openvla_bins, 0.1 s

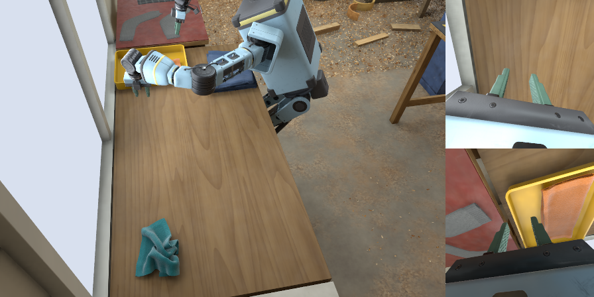R -251 -649 1951, -25 67 69, 15 74 -66, 44. L -365 -249 1623, 0 52 86, 100 2 -1, 41. Base. Camera 1198, 0 -66 -75

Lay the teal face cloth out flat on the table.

128 128 128 128 128 128 102 128 128 128 128 128 128 96 126 133 128
